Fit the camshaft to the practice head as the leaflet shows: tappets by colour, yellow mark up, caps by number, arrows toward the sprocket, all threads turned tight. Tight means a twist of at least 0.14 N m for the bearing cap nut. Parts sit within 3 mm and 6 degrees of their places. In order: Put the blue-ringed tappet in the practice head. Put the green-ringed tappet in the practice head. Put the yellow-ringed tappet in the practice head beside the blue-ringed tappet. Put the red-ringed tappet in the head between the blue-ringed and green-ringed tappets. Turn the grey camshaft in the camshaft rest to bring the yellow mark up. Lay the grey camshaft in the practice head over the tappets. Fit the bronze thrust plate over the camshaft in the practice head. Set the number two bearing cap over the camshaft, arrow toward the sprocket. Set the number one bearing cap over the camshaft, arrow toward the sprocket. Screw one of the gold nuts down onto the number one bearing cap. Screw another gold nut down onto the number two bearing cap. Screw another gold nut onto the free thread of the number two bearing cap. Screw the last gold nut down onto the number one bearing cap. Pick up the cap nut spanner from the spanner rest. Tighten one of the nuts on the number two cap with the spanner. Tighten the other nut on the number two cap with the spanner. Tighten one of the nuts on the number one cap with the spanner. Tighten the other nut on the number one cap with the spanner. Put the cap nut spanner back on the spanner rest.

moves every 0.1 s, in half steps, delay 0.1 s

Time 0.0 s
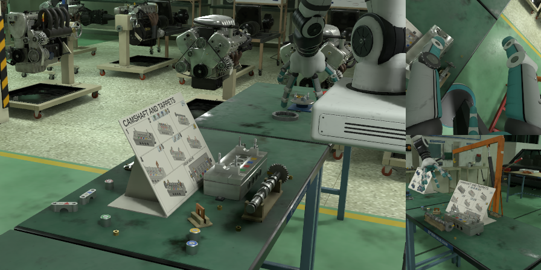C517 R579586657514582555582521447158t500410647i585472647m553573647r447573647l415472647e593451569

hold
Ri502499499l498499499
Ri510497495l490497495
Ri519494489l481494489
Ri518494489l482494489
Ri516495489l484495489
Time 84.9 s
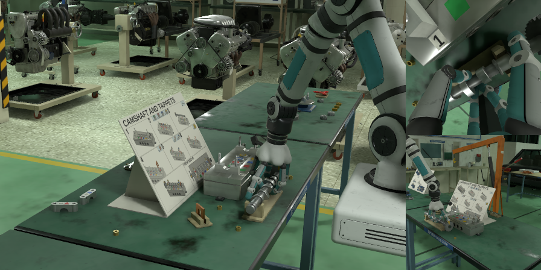C517 R553660639491599504593510465018t500482644i594470643m505512645r490517645l404468641e590514586

R501462498t500520487i496501502l506503503
R502444501
R503422499500496500500t500522486m494483489l502501501
R499408502502490501500r505483491l501501501
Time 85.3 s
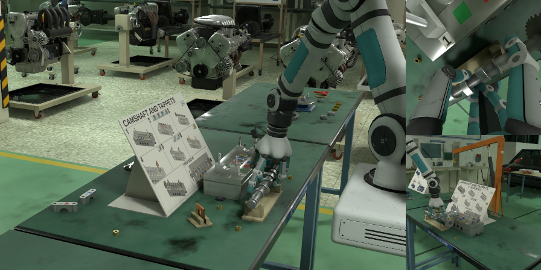C517 R553652639491600504593510465018t500480645i589471645m506511645r491517645l410470645e592512582

R496412505506480502500
R492432510508466501500
R488452515511456500500
R485466518515450499500m495483489r504482490
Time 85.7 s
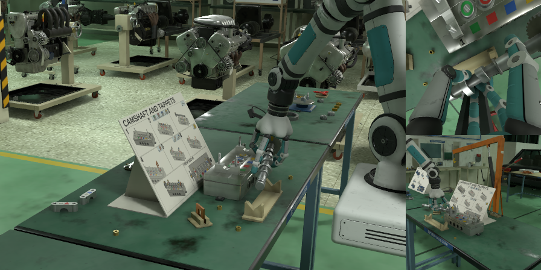C517 R551637640490599506598511484018t500481645i589471645m506511645r490517645l410470645e597507573

R487474517515448499500
R488474515515446499500
R487474517513446499500
R487474517514448497500
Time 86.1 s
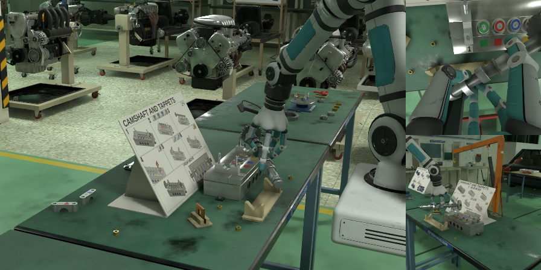C517 R548633644487598513597510524018t500480645i589471645m506511645r490516645l410470645e598506571

R487474517515448495500
R487474517515448495500
R487474517515448495500t500522485m496483489r503482490l500501500
R487476517513448494500
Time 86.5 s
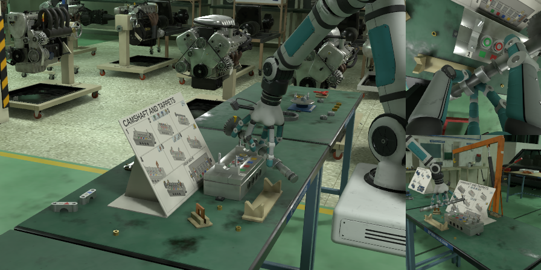C517 R545630648485597518580502560018t500480645i589471645m506510645r490516645l410470645e598506570

R487476519514446492500
R487476517512446492500m497483490l501501500
R487476517510448491500
R487476517510448491500
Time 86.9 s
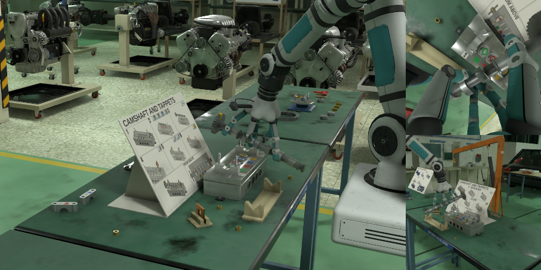C517 R541627653483597520550491586018t500480645i589471645m506510644r490516645l410469645e598506571

R487478517510448489500t500523484r502482491
R486478516509448488500
R486480516507446488500m498484491
R487482517506446489500
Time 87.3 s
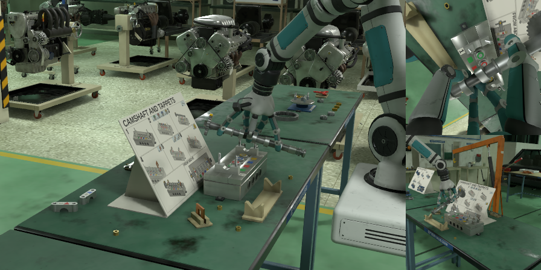C517 R538624657483597520512482598018t500480645i589471645m506510644r489515645l410469644e596507573

R487480519504448489500
R487480517502448488500
R487482517502446488500r501483491
R487482517502446488500
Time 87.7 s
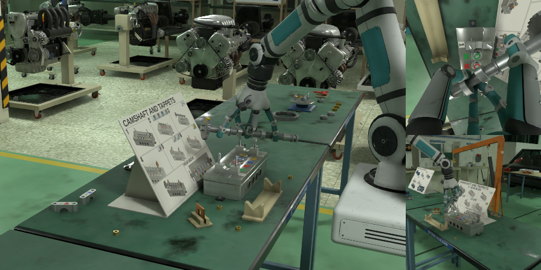C517 R535622661485597516472480594018t500479645i589471645m506509644r490515645l410469645e594509576

R487482519502448488500
R487482519500448489500m499484492r500483492
R487484517498446489500
R487484517497446490500
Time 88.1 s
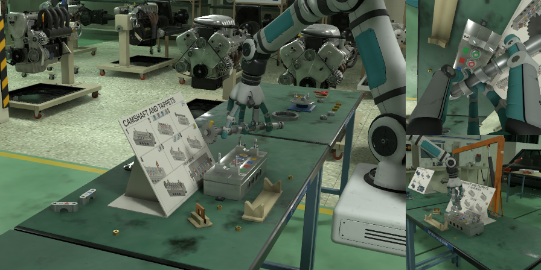C517 R532620665487599511436483575018t500479645i589471645m506509644r489515645l411469645e591512581

R487486517497450490500
R488492515498454493500
R490504511498460495500t501525483m500485492
R493526508498470495500
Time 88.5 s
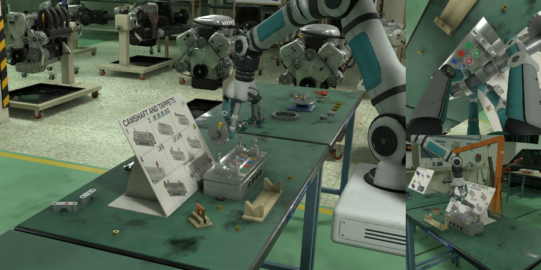C517 R529620669491599505413489547018t500479645i589471645m507509645r489515645l410469645e587516587

R496540505499482497500
R500542500501492498500
R503528497
R501508496500500500500
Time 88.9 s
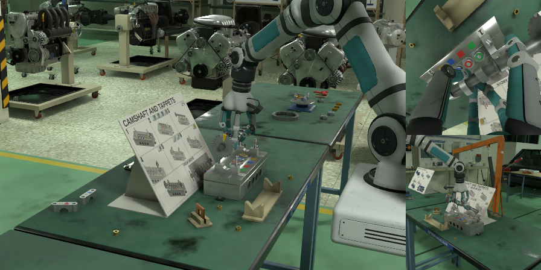C517 R528630670492600503407492536018t500479645i589471645m507509645r489515645l410469645e583521592

R501494498r499483492
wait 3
Rm501485493
R501488496
hold
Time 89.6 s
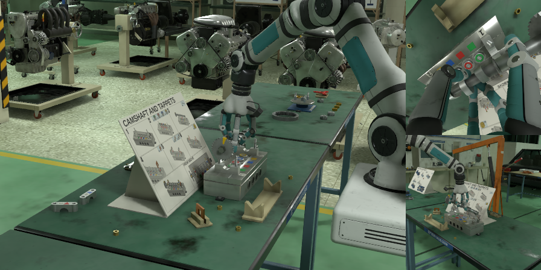C517 R528632670492600502407492537018t500479645i589471645m507509645r489515645l410469645e583521593

Rt501525482r498483493
hold
hold
R499502497497500490500
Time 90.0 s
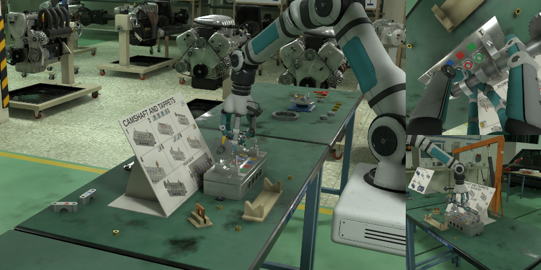C517 R528631670492600503407492537018t500480645i589471645m507510645r489516645l410469645e583521593

R494514498494500481500
R493522497494500481500
R494522498497500486500
R499522497498500493500t501525482m502485493
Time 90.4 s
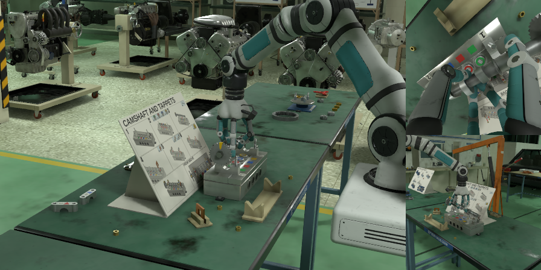C517 R527637670503600499407503537018t500480645i589471645m507510645r489516646l410469645e578526596

R503522497499500497500
R503522497
R501522496
R501518498
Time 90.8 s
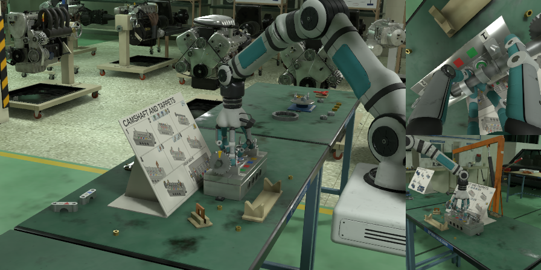C517 R527644670505600498407506537019t500480645i589471645m507510645r489516646l410469645e576530599

R501512498
R501504498
hold
hold
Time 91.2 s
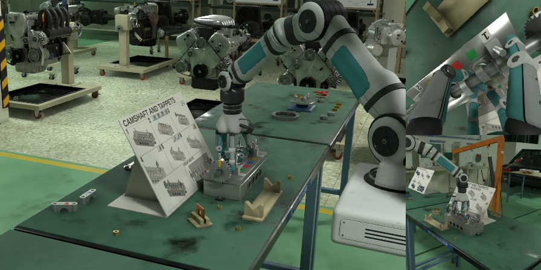C517 R527647669505600498407506537019t500480645i589471645m507510645r489516646l410468644e575532600

R501490498500500500500
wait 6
Rt501525482m503485493r497483492l501503501
R501498498t501519489m501490496r499488495l501502501
Rt500506497m501497499r499496499l500501500
R499498497500498500500t500499500m500501500r500501500l501500500
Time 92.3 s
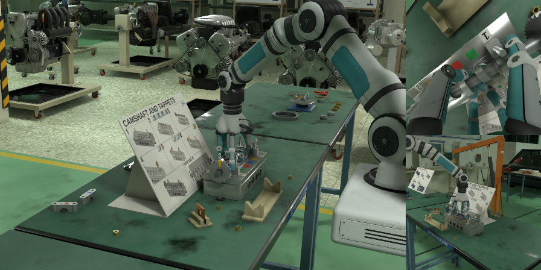C517 R527647669505600498407505537019t500480645i589471645m507510645r489516645l410468644e575532600

Rm501500500r499500500l501500500
Rt500500499m501501500r499501500l500501500
Rt500500499
R501496498t500498499m503503500r498503500
R501490498t500494500i509497495m506507500r496505500l494501498
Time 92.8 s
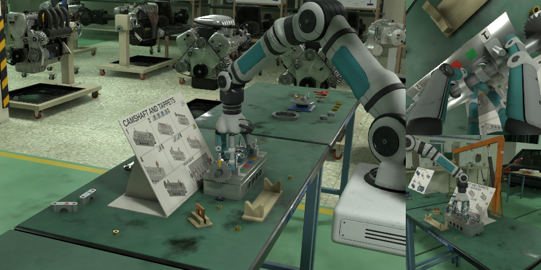C517 R527647669505600499407505536023t500477645i589471645m508512645r488517646l410467643e575532600

R501480498t500492501i515495491m508510501l488500494
R501470498t500494501i516495490l480498487
R501460498t500499501i514496490m504506501r498502501l484496489
R501448498i510497492
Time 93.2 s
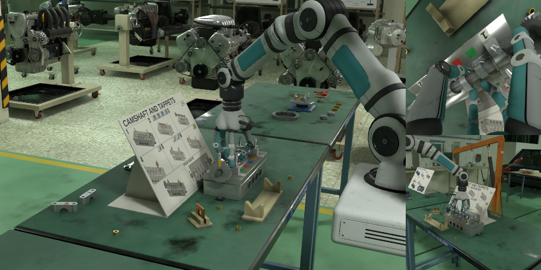C517 R526644670505600499407505536039t500469646i602467638m514520646r484522646l398467638e575530599

R498440489503498503500t500503500i507498494l496498496
R489440455512486513500t500502500
R480444422521474523500i502499498
R471460393529466526500
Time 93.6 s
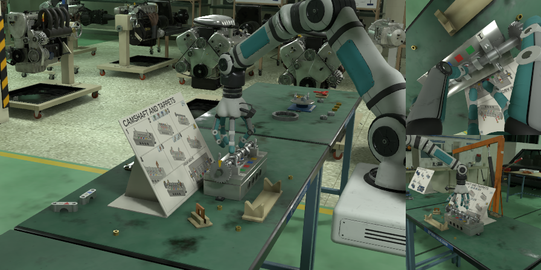C517 R525632666501600503405500532041t500471646i612464630m516523646r483523647l388464630e579523592

R465480380531460524500
R463494375525458518500l499500500
R462500377515458510500
R461510381504458500500
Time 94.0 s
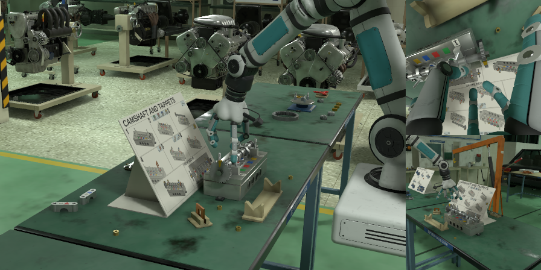C517 R517627642481596521402480503041t500472646i612463629m516523646r483523647l387463629e589509571

R462518384496460488500
R461528385489460479500
R460534389484460473500
R463544399481464470500
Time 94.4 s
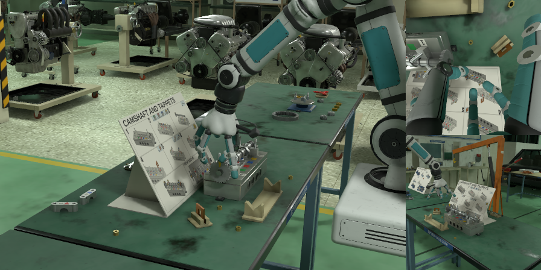C517 R509631617482597515405486473041t500472646i612463629m516523646r483523647l387463629e587507563

R470554414481470472500
R483558449485482482500
R493552478492492493500
R502530494
